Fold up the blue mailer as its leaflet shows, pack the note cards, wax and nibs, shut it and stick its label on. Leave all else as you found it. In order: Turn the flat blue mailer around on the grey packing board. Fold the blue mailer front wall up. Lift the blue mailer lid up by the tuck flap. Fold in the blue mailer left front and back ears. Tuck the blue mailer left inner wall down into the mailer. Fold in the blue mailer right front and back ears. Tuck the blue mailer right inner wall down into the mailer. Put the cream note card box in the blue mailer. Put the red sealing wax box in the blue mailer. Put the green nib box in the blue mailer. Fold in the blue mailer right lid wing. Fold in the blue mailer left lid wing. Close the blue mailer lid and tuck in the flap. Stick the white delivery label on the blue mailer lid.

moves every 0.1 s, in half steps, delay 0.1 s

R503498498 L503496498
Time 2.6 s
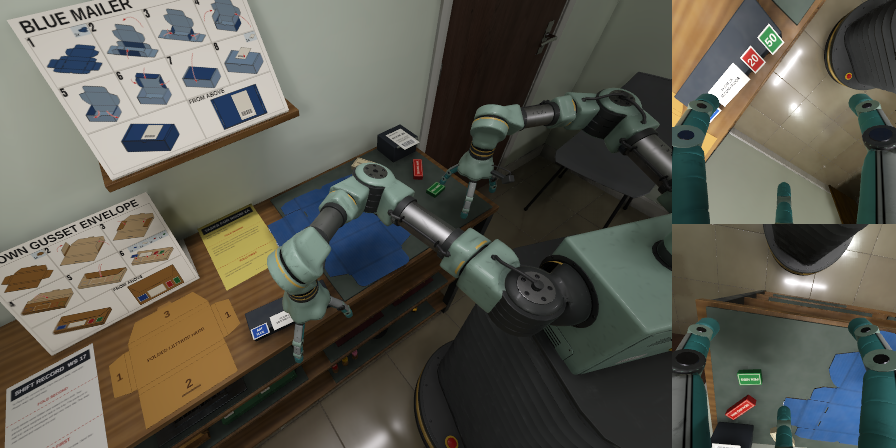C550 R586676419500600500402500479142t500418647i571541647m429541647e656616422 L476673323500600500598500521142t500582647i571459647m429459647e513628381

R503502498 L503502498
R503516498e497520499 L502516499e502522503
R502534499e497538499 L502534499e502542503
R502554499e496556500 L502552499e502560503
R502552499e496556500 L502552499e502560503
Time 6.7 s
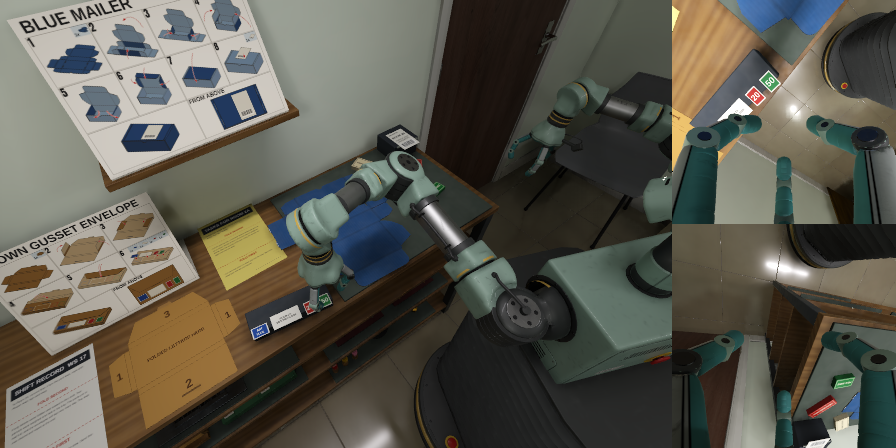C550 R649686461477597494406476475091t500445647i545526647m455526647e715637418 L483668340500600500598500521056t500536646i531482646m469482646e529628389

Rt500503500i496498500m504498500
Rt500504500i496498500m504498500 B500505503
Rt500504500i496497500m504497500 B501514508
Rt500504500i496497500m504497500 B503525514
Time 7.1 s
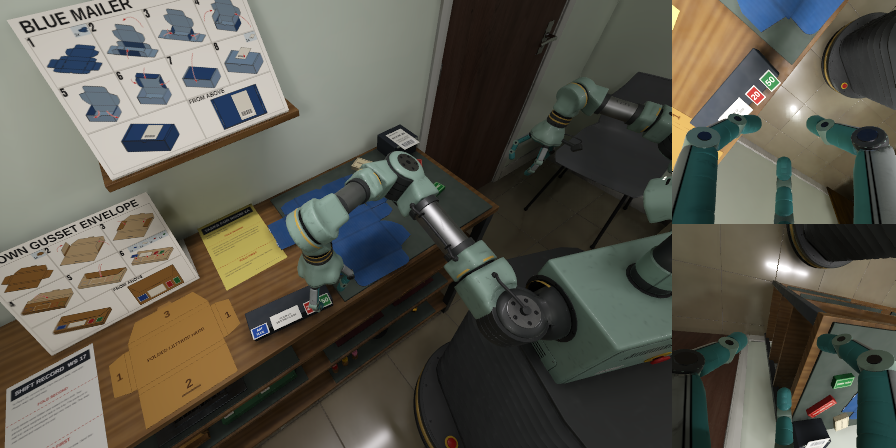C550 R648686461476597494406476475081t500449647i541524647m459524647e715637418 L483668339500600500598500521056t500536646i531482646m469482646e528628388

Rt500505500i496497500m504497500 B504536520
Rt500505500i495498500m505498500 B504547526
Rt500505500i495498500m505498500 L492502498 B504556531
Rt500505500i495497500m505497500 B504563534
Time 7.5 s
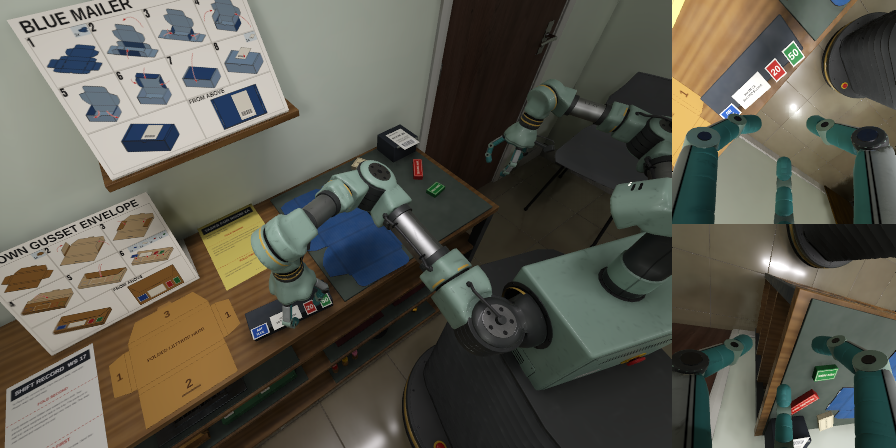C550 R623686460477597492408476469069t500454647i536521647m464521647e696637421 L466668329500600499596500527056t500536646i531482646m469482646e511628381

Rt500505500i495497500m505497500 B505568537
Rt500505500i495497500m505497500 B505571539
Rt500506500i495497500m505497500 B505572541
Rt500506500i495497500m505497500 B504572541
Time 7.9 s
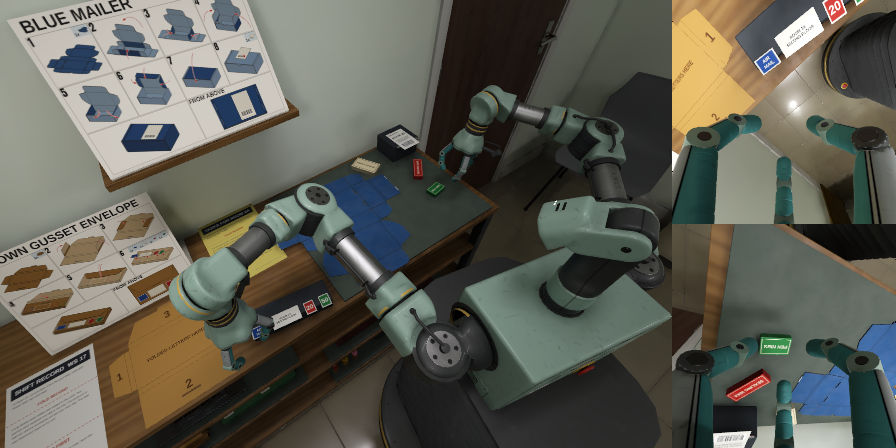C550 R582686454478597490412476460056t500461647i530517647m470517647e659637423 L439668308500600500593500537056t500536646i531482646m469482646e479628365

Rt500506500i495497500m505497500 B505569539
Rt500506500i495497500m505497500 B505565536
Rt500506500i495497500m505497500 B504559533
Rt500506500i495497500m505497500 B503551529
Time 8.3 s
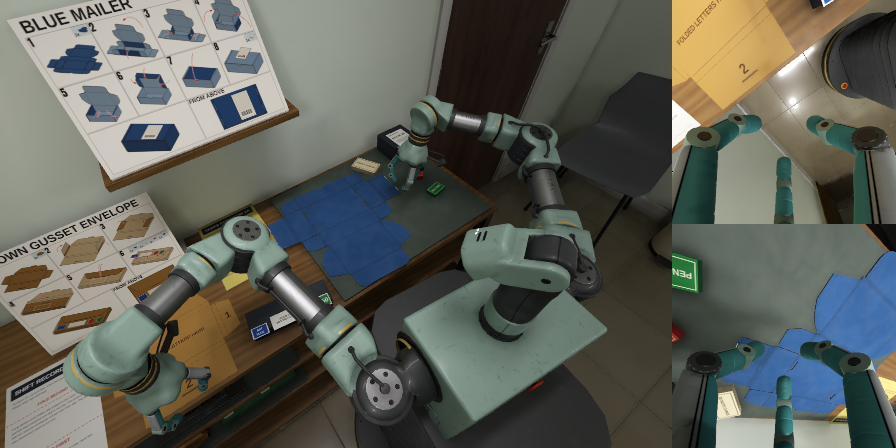C550 R539686444480597488416476451042t500469647i524514647m476514647e620637421 L413668283500600500589500546056t500536646i531482646m469482646e447628345

Rt500506500i495497500m505497500 B503542523
Rt500506500i495497500m505497500 B503531517
Rt500506500i495497500m505497500 B502520511
Rt500506500i495497500m505497500 B501509505
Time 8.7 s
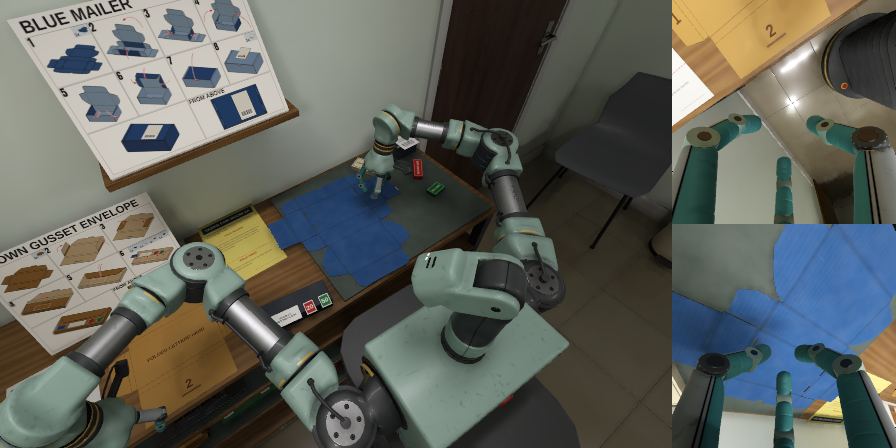C550 R516686436480597487419476446028t500476647i518511647m482511647e596637418 L400668267500600500586500552056t500536646i531482646m469482646e428627330

Rt500506500i495497500m505497500
Rt500506499i494497499m506497499
Rt500506499i494497499m506497499
Rt500505500i495497500m505497500
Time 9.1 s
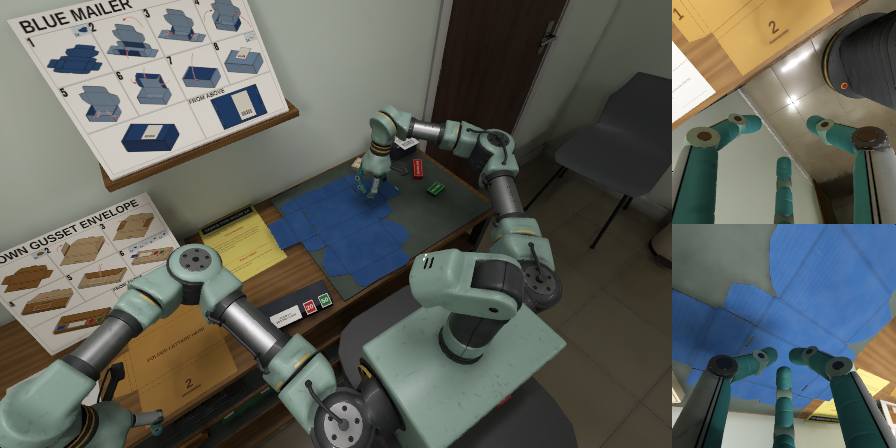C550 R516686436480597486420476446013t500484646i512507647m488507647e592637417 L400668267500600500585500552056t500536646i531482646m469482646e426628328

Rt500504500i496497500m504497500
Rt500504500i496497500m504497500
Rt500505500i495497500m505497500
hold
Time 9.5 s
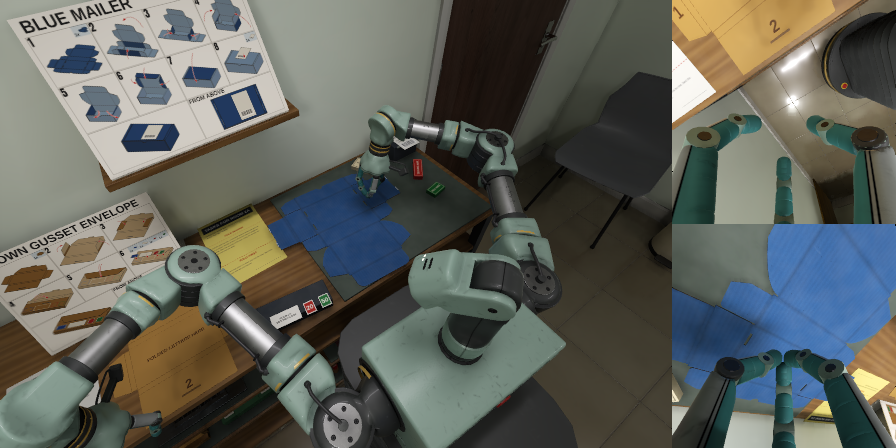C550 R515686436480597487420476446002t500490646i507504647m493504647e592637417 L399668266500600500585500552056t500536646i531482646m469482646e426628328

Rt500505500
Rt500503499i495498497m505497497
Rt500505498i492496496m508496496
hold
L502496496
L506490494497502499500
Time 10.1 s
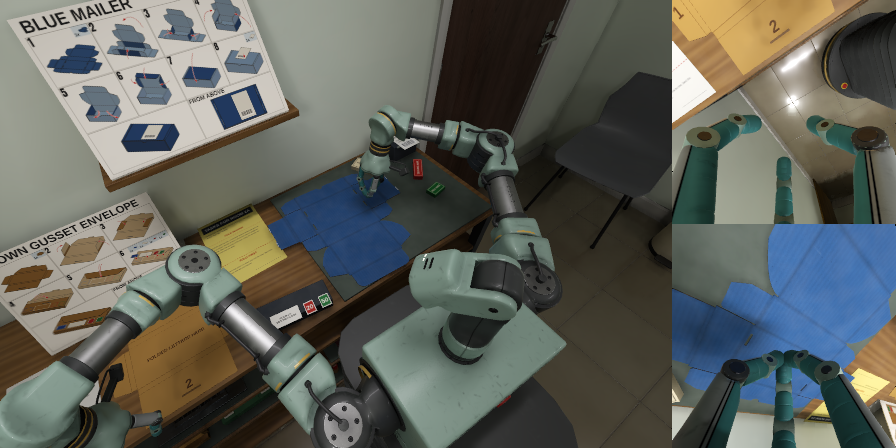C550 R515686436480597487420476446000t500492647i506503648m494503648e592637417 L399668267500600500585500552056t500536646i531482646m469482646e426628328

Ri493496496 L509480487493502500500
L514470481488504500500
Rm507496496 L520458475484506501500e503504505
L527448471480508498500e504504507
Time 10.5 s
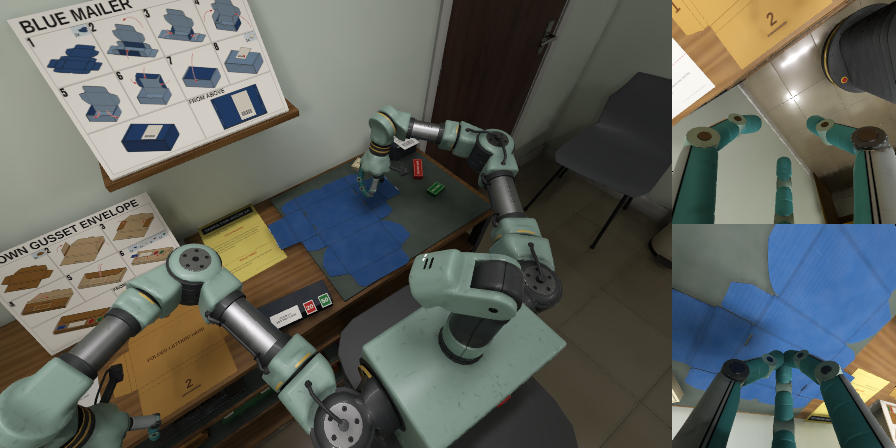C550 R515686436480597487420476446000t500492647i506503648m494503648e592637417 L400665264500600495586502551056t500536646i531482646m469482646e426627328

Ri494496496 L532438468475508497500e504506507
Rm506496496 L538428464472508497500e505504508
L547418465469508496500e507500507
L557408466465508494500e508500509
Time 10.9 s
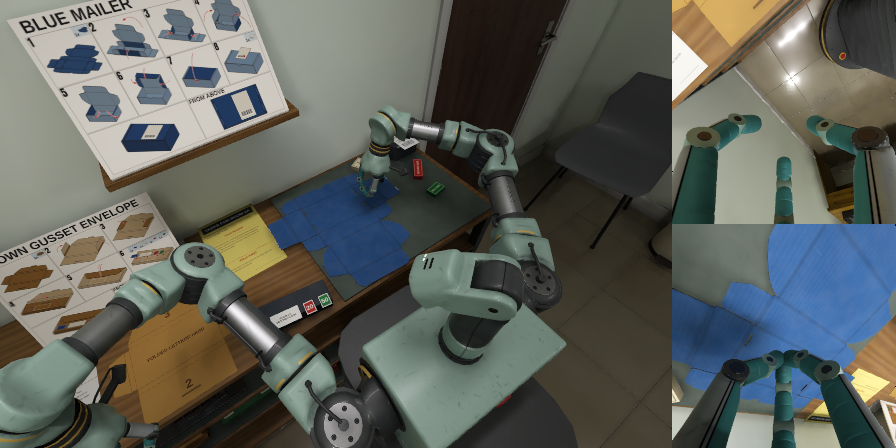C550 R515686436480597487420476446000t500492647i506503648m494503648e592637417 L406654258501598480589508545056t500536646i531482646m469482646e427627328

L566400470464506492500e509500511
L578392474460506490500e509500511
L589388483462502489500e510500512
L600384493460500485500e513498513
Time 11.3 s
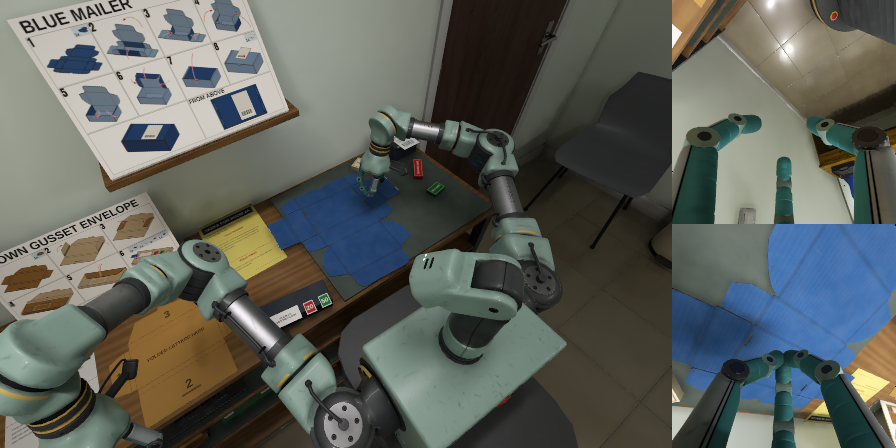C550 R515686436480597487420476446000t500492647i506503648m494503648e592637417 L418636253504591459591514539056t500536646i531482646m469482646e428626329

L610384506461498484500e513500513
L621388518461496484500e513502513
L632394532464492485500e511506514
L641404546466488484500e512508516
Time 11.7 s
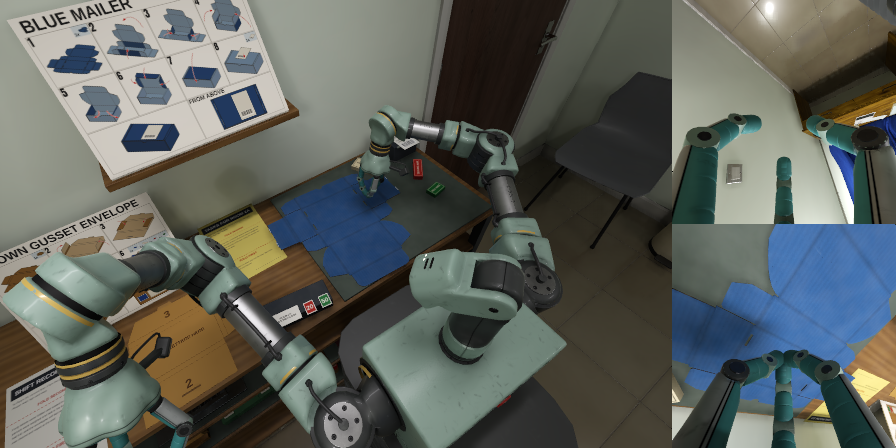C550 R515686436480597487420476446000t500492647i506503648m494503648e592637417 L438616254512578439592515537056t500536646i531482646m469482646e430625331

L645414559470486483500e515504516
Ri495497496m505497496 L648428572475484483500e516504518
L647444582479486485500e519502519
L644460588482488487500e519502519
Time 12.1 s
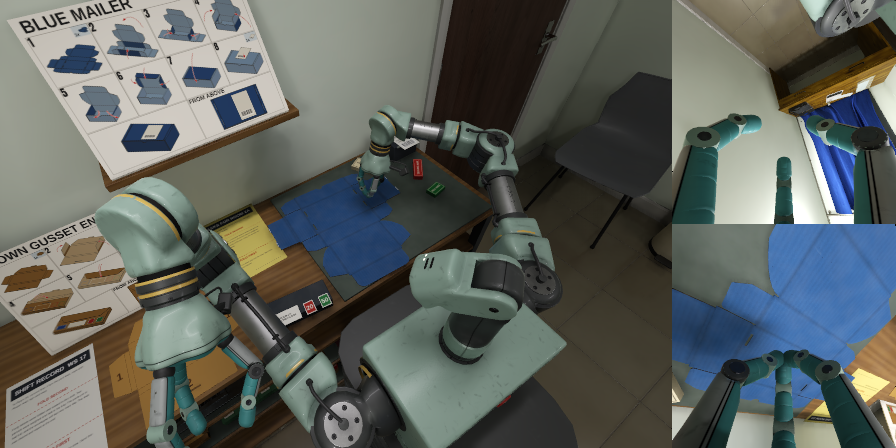C550 R515686436480597487420476446000t500492647i506503647m494503647e592637417 L463601265524564427590513541056t500536646i531482646m469482646e432625333

L638478590488492489500e526500522
L633492589492496491500e528496522
L625506584495500492500e531494523
L617518579498504494500e531492523
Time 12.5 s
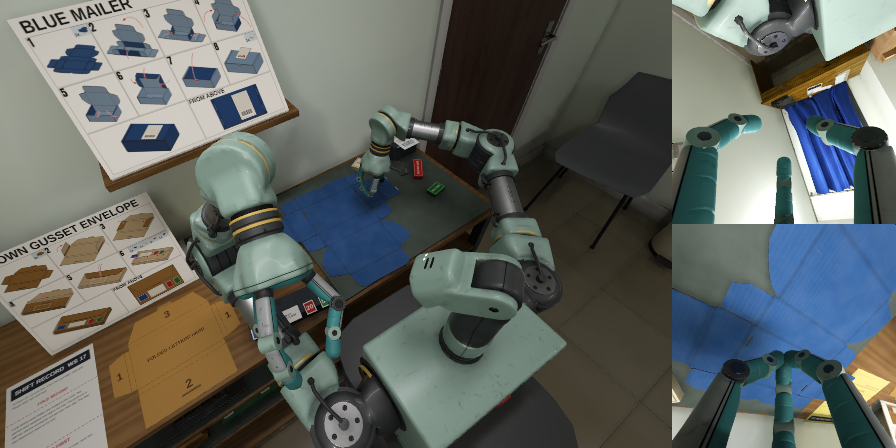C550 R515686436480597487420476446000t500492647i506503647m493503647e592637417 L488597282530557423589511543056t500536646i531482646m469482646e437624337

Rt500503498 L608528573500506496500e533492522
L600538567502508496500e535490521
L591544561502510496500e531494518
L579548554502510496500e531494518
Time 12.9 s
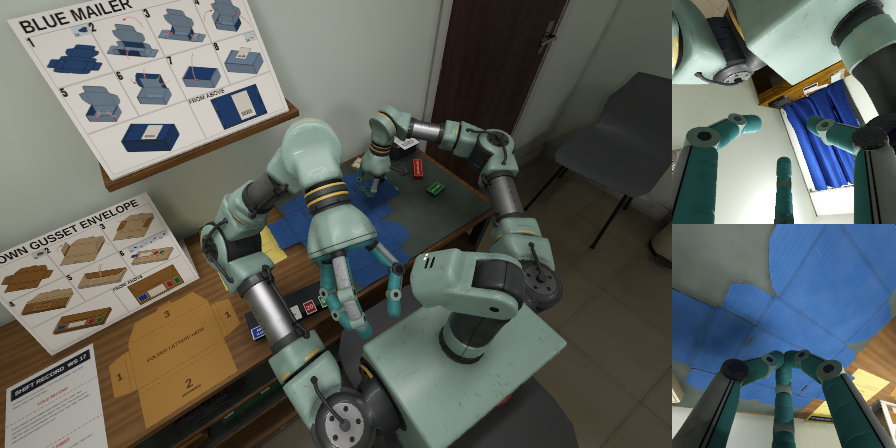C550 R515686436480597487420476446000t500492647i506503647m494503647e592637417 L507603295528555422591509539056t500536646i531482646m469482646e443621341

L569552549503508498500e527496516
L559552541503506501500e523496514
L550550537504506500500e518496510
L541546531503506501500e517496508
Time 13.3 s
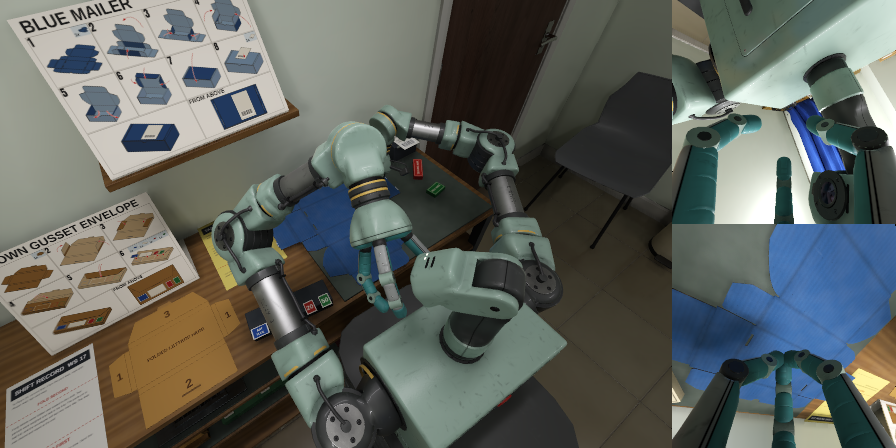C550 R515686436480597487420476446000t500492647i506503647m494503647e592637417 L519612305524556421594508534056t500536646i531482646m469482646e448620344

L532542524504506500500e514500507
L526536519503504501500e512500507
L519528514e508502505
L513518509503502501500e505502504
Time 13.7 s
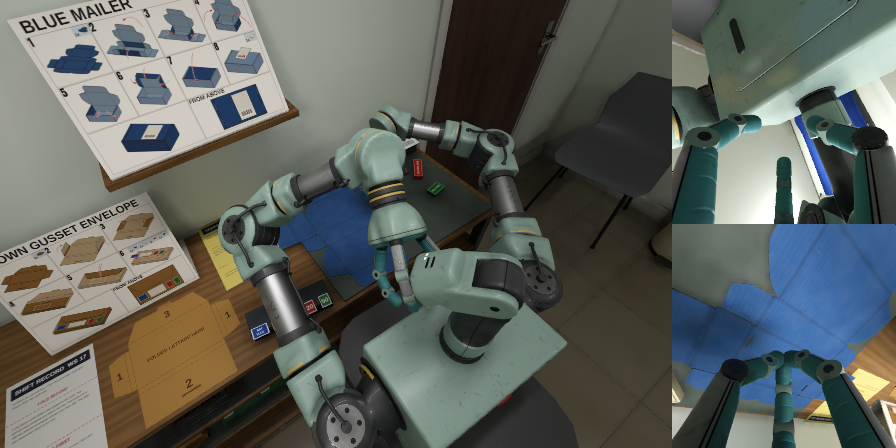C550 R515686436480597487420476446000t500492647i506503647m494503647e592637417 L524619310521557421595508531056t500536646i531482646m469482646e452619345

L507510503e501504502
Le501502502
L500500496500500500500
hold
hold
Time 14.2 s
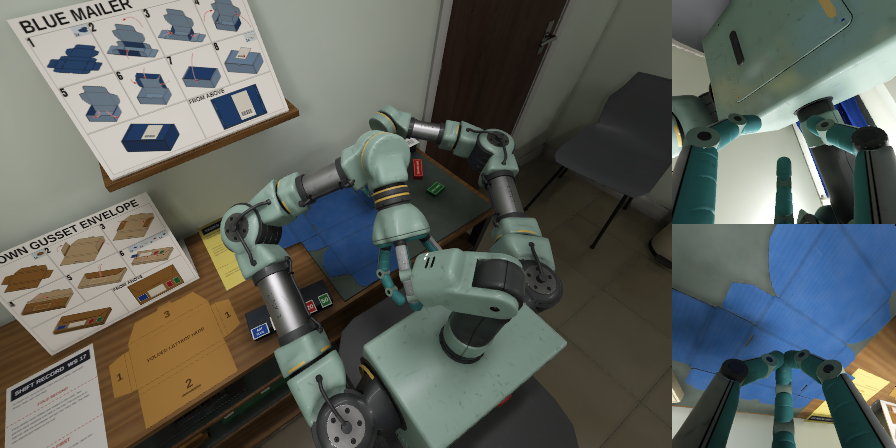C550 R515686436480597487420476446000t500492647i506503647m494503647e592637417 L526622311520558421595508530056t500536646i531482646m469482646e453618346

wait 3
L498498494
L496498493
hold
hold
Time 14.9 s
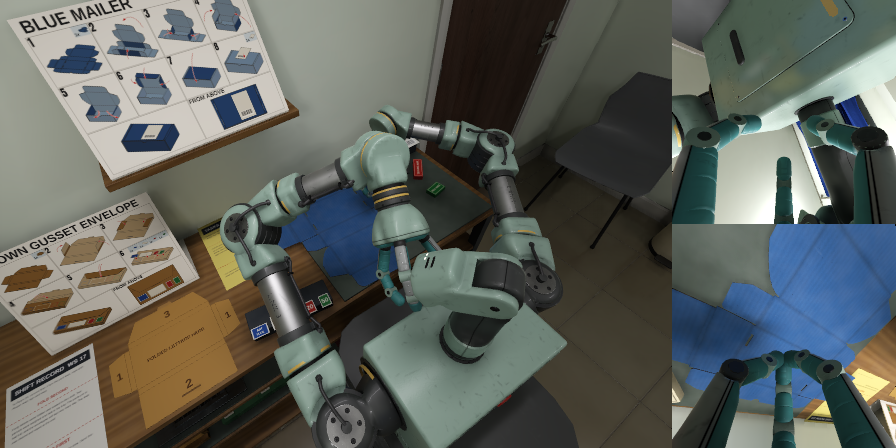C550 R515686436480597487420476446000t500492647i506503647m494503647e592637417 L526622311520558421595508530056t500536646i531482646m469482646e452619346

hold
hold
R500502496 L481520538514500503500
R500506496 L462540581526500507500e485510495
R498510497 L447556617535498511500e478502488
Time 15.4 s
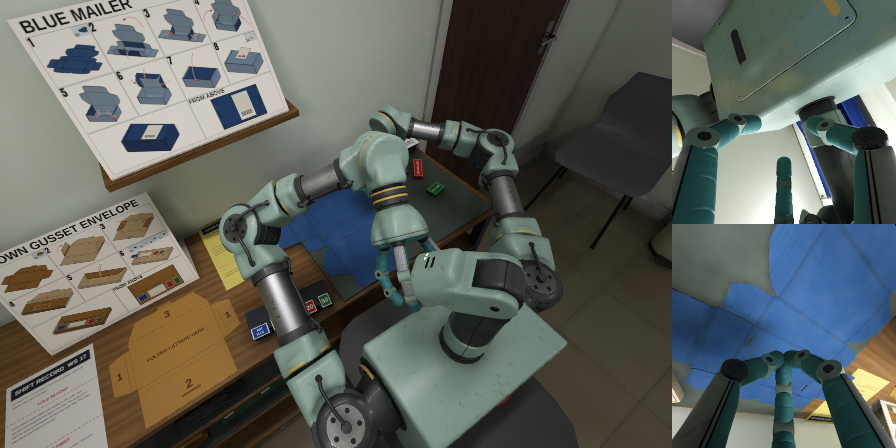C550 R515686436480597487420476446000t500492647i506503647m494503647e592637417 L525622312520559422595508530056t500536646i531482646m469482646e452619346

R497512499 L442558625538498511500e477484479
R498510497 L443560622541498512500e478468473
R500510496 L443560622541498512500
R500508496 L443560619541498512500
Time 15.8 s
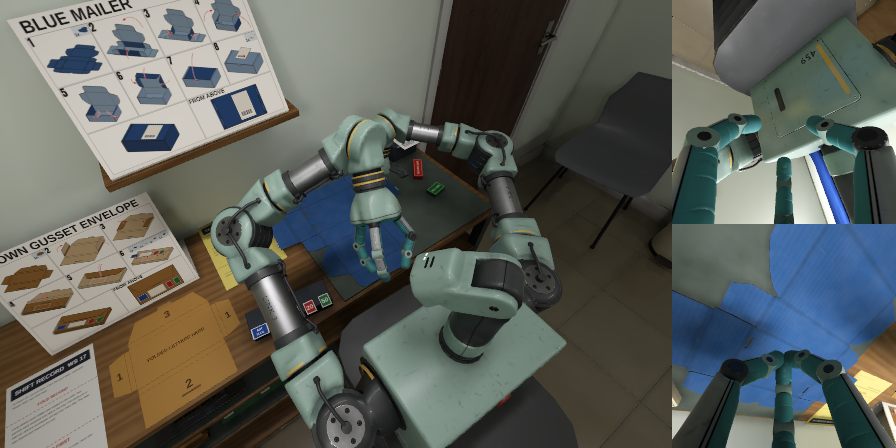C550 R515689436480597486420476446000t500492647i506503647m494503647e592638417 L515633334517575436594507533056t500536646i531482646m469482646e448618343

R500510496 L443560622541498512500
R498510497 L441562623541500512500
R498512497 L441562623541500512500
R498510497 L441562623541498512500
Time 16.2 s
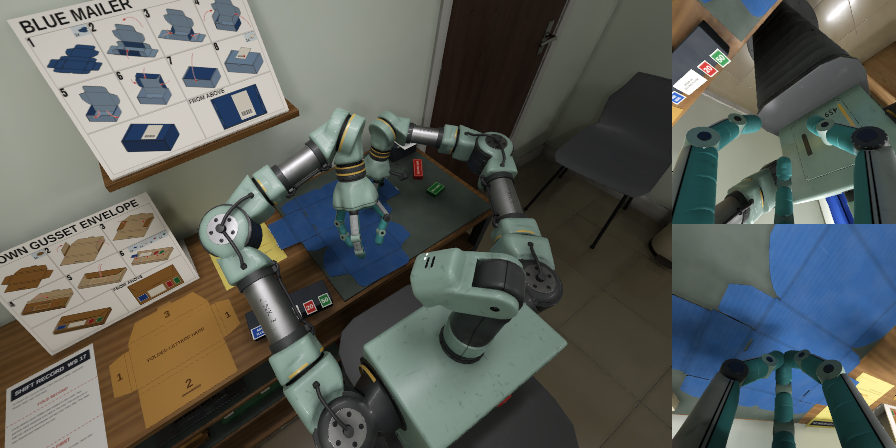C550 R515691436480597487420476446000t500492647i506503647m494503647e592639418 L505644356512589456593505536056t500536646i531482646m469482646e447612339

R500510496 L443562622541498512500
R500510496 L443562622541498512500
R500510496 L443562622541498512500e500538519
R498510497i496496497 L443562622543498511500
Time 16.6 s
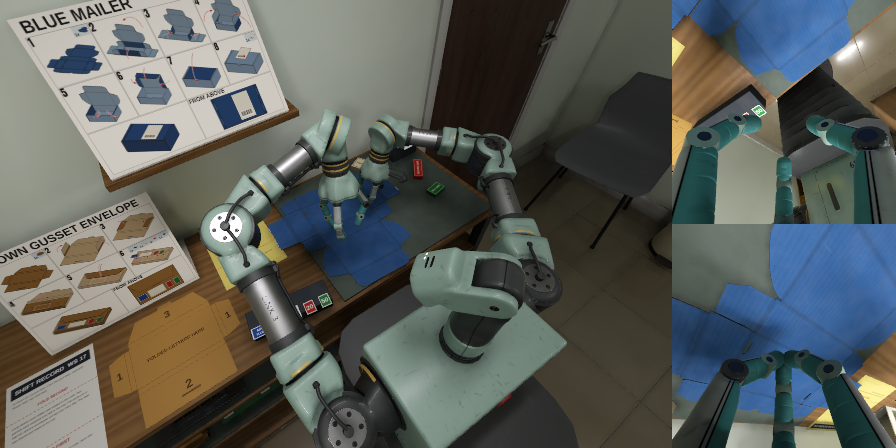C550 R515693436480597487420476446000t500492647i506503647m494503647e592641418 L495656379506597477592503538056t500536646i531482646m469482646e446613339

R498510497m504496497 L444564624543498511500
R498510497 L444564624543498511500
R500510496t500504498 L444564624540498510500
R501510497 L443564622541498509500
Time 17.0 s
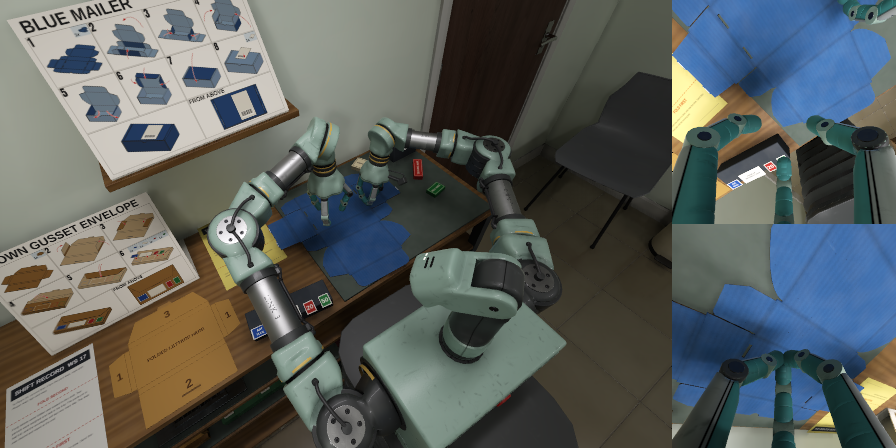C550 R514696436480597487420476446000t500492647i507503647m493503647e592642418 L484667401500600501592500539056t500536646i531482646m469482646e446621343

R501510497 L443564622541498509500
R498510497 L445566623543498511500e510576527
R498510497 L448570619540498510500e516584528
R498510497 L459592595533498507500
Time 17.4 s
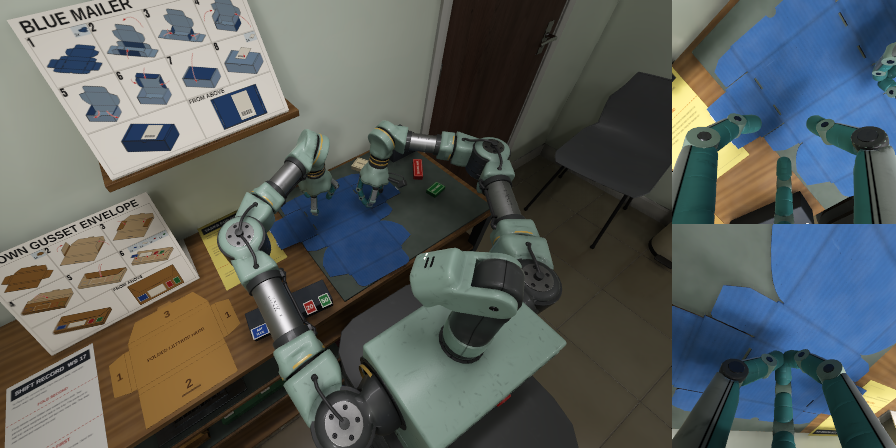C550 R515698436480597487420476446000t500492647i507503647m493503647e592644418 L474679424494597524591496540056t500536646i531482646m469482646e447631347

R500510496 L468606565524500504500
L484586531514500503500
R500502496
L500506500
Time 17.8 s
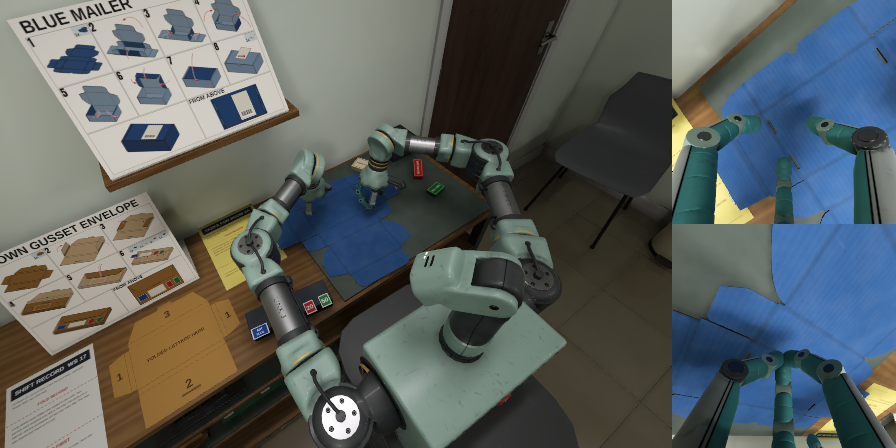C550 R514700435480597486420476446000t500492647i507503647m493503647e592645418 L467696438490592538591493540056t500536646i531482646m469482646e448646350

hold
hold
Ri496497497m504497497
Rt500503498
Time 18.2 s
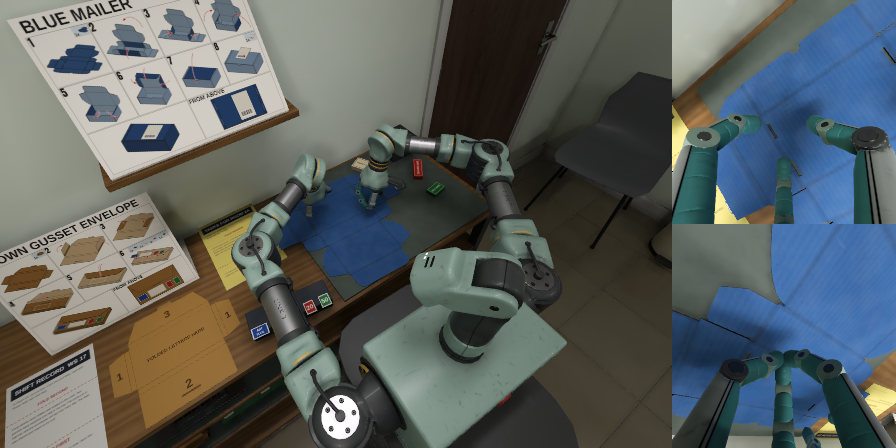C550 R514700435480597487420476446000t500492647i507503647m493503647e592645418 L467697439489591539591493540056t500536646i531482646m469482646e447647350

R497496495 L501498497
hold
R497496495 L501496497
R498496497
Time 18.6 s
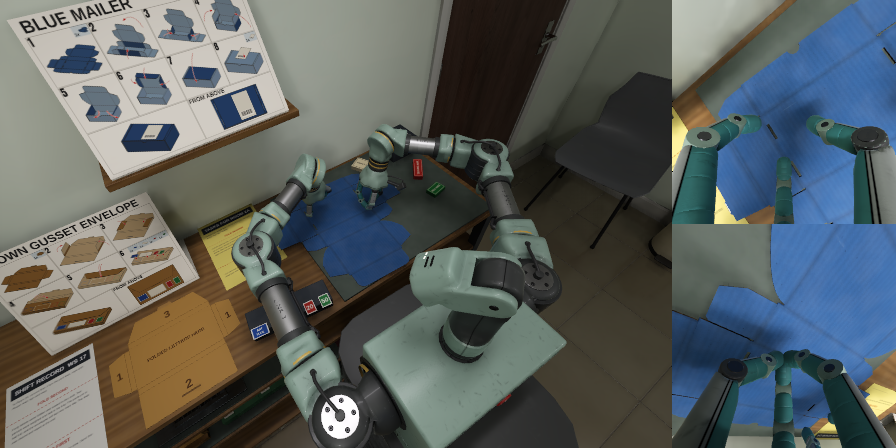C550 R514700435480597487420476446000t500492646i507503646m493503646e592645418 L467697439490591539591493540056t500536646i531482646m469482646e448647350

hold
hold
R505518497 L505520497
R507540496 L508540497
R508550495 L508552497500502500500
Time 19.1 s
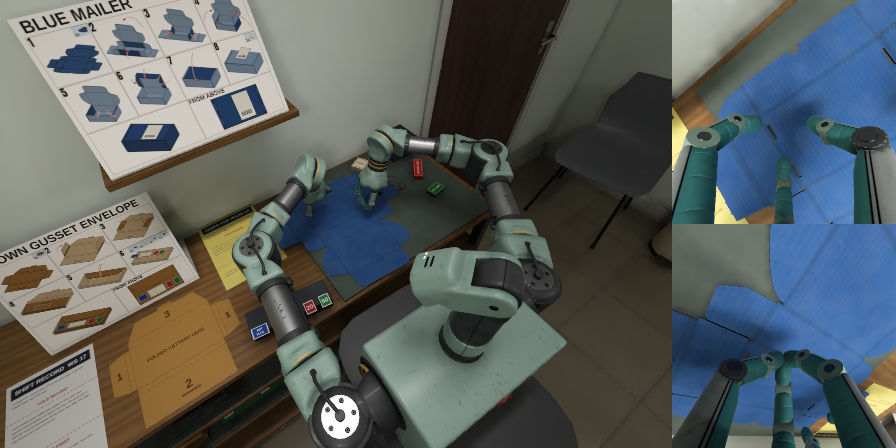C550 R514701435480597487420476446000t500492646i507503646m493503646e592645418 L468697439490591540591493540056t500536646i531482646m469482646e448647350

R503542498 L503540498
R502528499 L501530497
R502520496 L500520493
R513510491 L513512480
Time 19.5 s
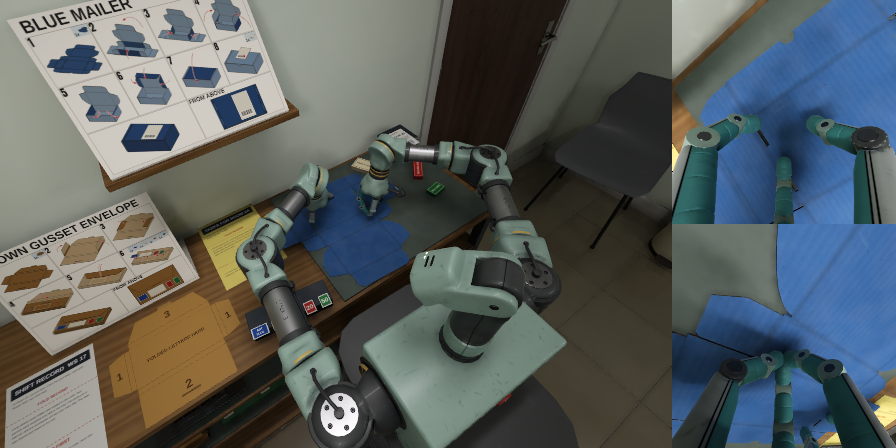C550 R515709435480597486420476446000t500492646i507503646m493503646e593650418 L469706439490591539592493539056t500536646i531482646m469482646e448653350

R528508484t500514492i482489487m518489487 L530506465
R542506480t500523484i470482472m530482472 L546504454
R551504479t500525481i467480466m533480466 L557502447m494499502
R557504482t500527479i466479463m535479463 L563502443m493499502e491506494
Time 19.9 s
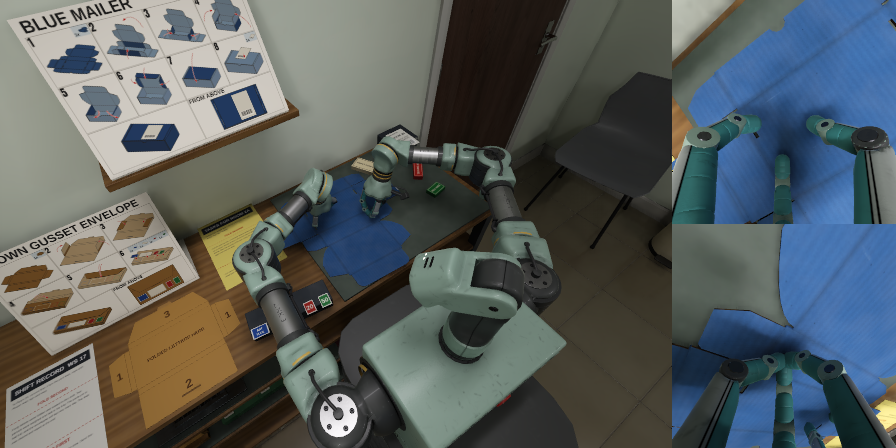C550 R518710434480597487420476445000t500495644i505504646m494503646e597651418 L473707435490591540592493539053t500536646i531482646m474483645e446653349

R561502485t500527480i465479464 L568500440m491499502e495506496
R565502490m535479464 L577502439m490499502e508508505
R567502493t500499502i500499501m500499501 L583502440m489499502
R570502498 L593502441m489499502
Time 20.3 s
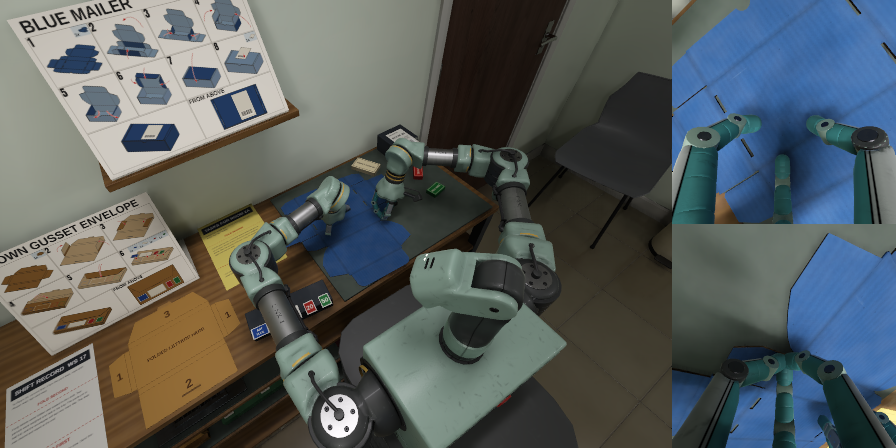C550 R528710432479597487420476446000t500495644i505504645m495504645e607651416 L484707426489591540592493539053t500536646i531482646m474483645e445653348

R571504500t500501502m501498501 L598502442m489498502
R568500502t500506496i489493492m511493492 L602502440m489498503
R564500500t500518488i474483479m526483478 L601502435m488498503
R550500492t500528478i463477463m537477462e525502491 L592504429m488499503e541482519
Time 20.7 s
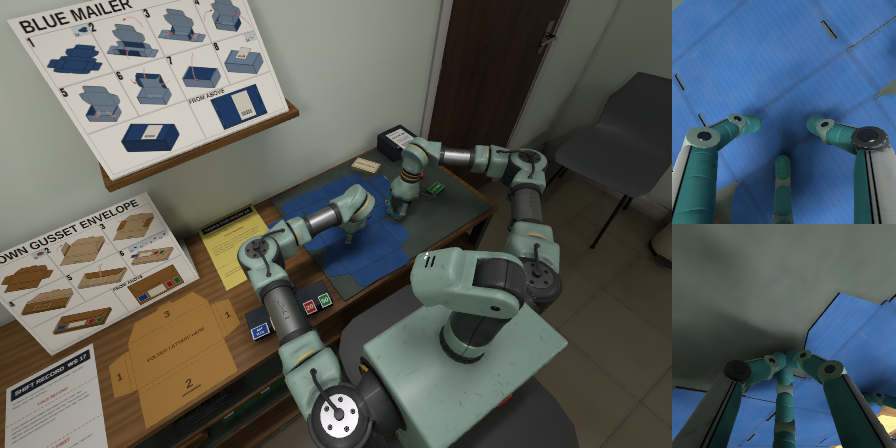C550 R540710432479597487420476446000t500495646i506505647m493505647e618650413 L500707416490591540592493539054t500536646i531482646m472482645e450652351

R530498483i463478463 L580504421m487499503
R503498475i464478463 L559504415m486499503
R480498472 L544504413m485499503
R457498478 L529504420m484498503
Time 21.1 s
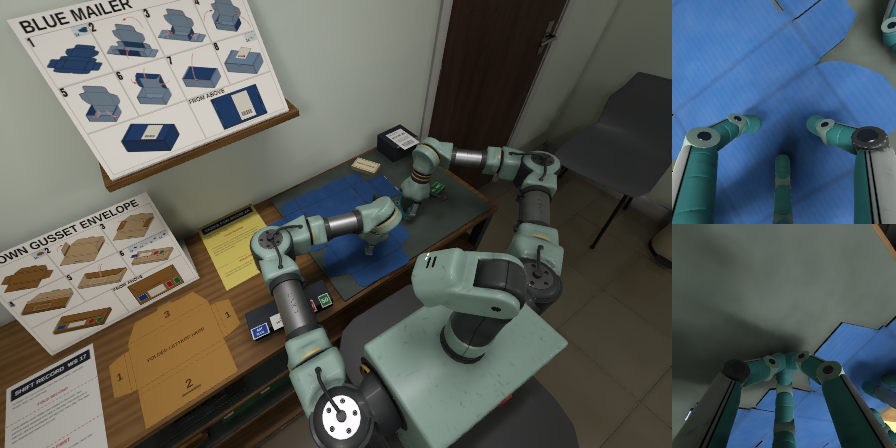C550 R547710430480597487420476446000t500496645i505504646m495504646e623651410 L515707404490591540592493539054t500536646i531482646m473483646e456648354

R443498482 L523504428
R434498485 L521504439m484496502
R430498488 L519504448m483495502e512484504
R427498490 L515506457m483494502e512484504
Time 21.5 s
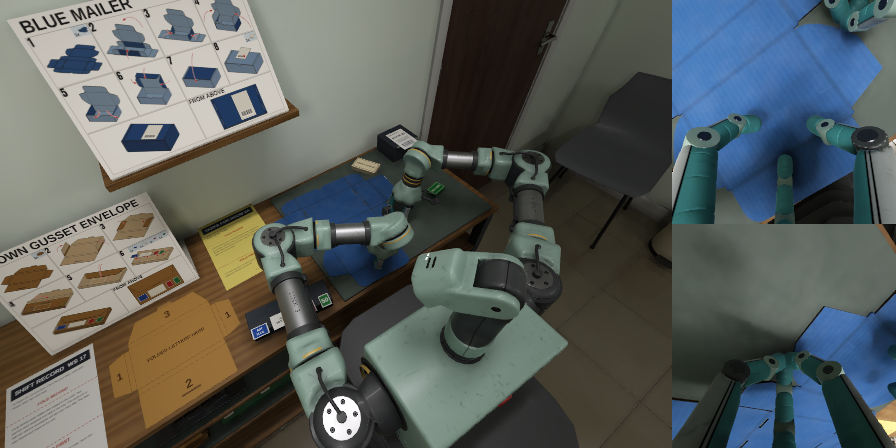C550 R538710427480597487420476446000t500495645i505504646m495504646e617651413 L520707392490591540592493539054t500536646i531482646m471485646e457647355

R424502489 L509504466m482493502
R419504500 L495504484m482493503
R416504513 L482506505
R418504531 L471506528m484492503
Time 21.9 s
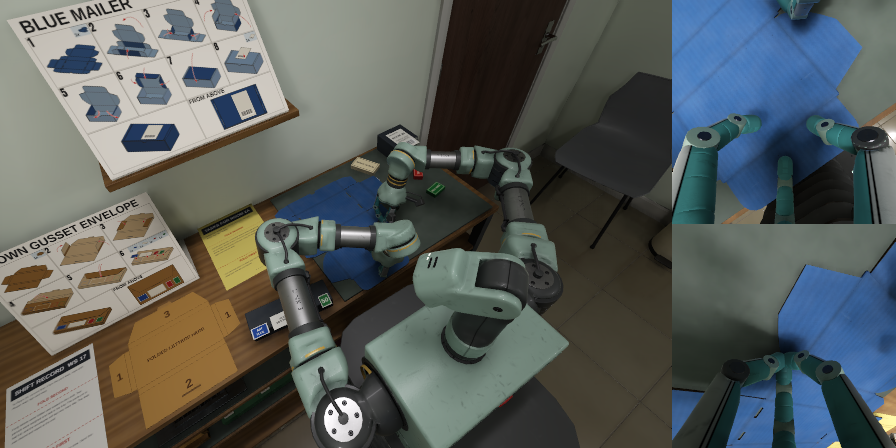C550 R526710427480597487419476446000t500495645i505503646m495503646e606651416 L522707387490591540592493539055t500536646i531482646m469484646e459643355

R423504547 L465508546m485491503
R431504559 L464508556
R438504563 L465510560
R447504562 L468510558m489487503
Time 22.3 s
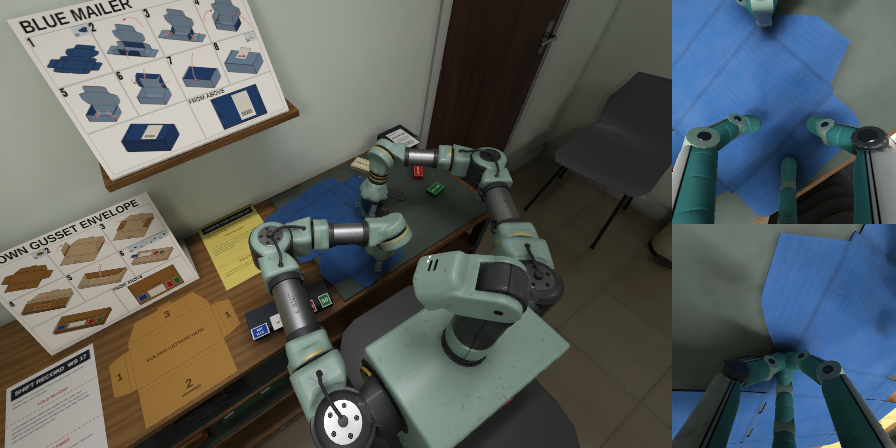C550 R513710432480597485420476446000t500495645i505503646m495504646e591651418 L517706393490591539592493539057t500536646i531482646m465487646e455644353

R455504555 L474510552m490486503
R469504541 L482510535m490485503
R485502524 L485506517m490488502
R496492512 L468482506499500498500m491487502
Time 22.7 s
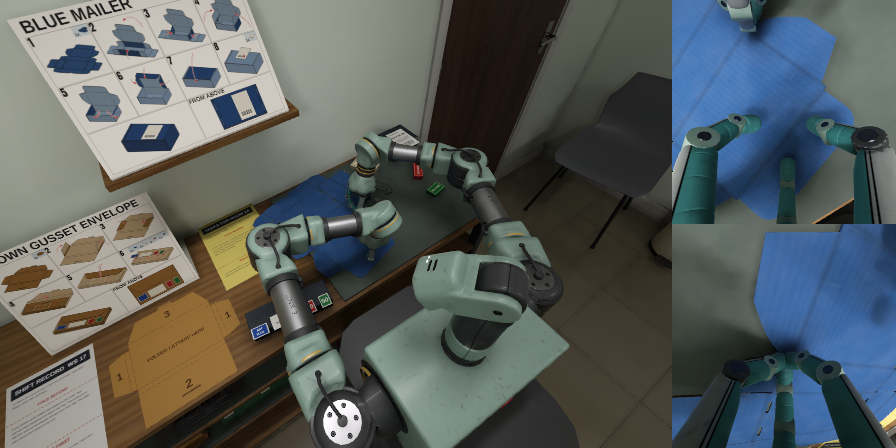C550 R505710440480597485420475446000t500495645i505504646m495504646e579651418 L513706402490592539592493539057t500536646i531482646m465485647e454644353

R500480507 L442458502492500495500m491488502
R500468504 L407452503486500490500m493489502
R501460497t500526482i467480468m533480468 L385462502481500486500m505503499e414498448
R501468494t500528479i464479463m536479463 L370480500478500483500m510508498e410516441
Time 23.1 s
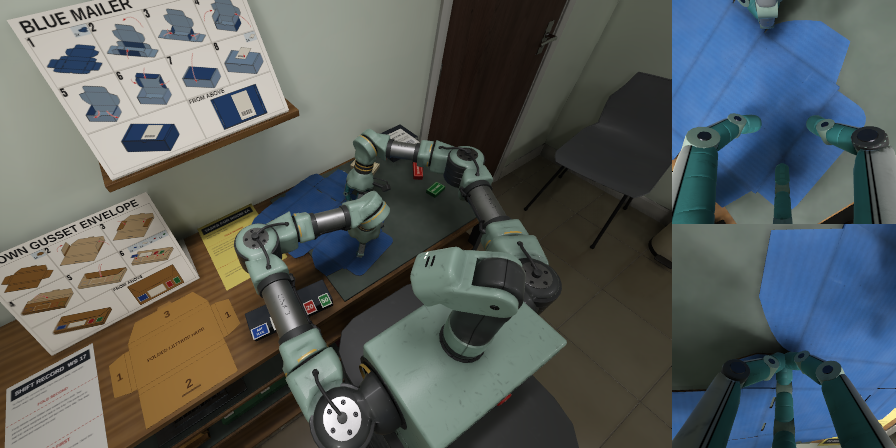C550 R504708443480597486420476446000t500495645i505504646m495503646e578649418 L505702403493594535591492540066t500536646i531482646m458472649e448641349

L365488503475500483500m509509498
L366490505475500483500
R501498497 L367490507475500483500
L368492506476500485500
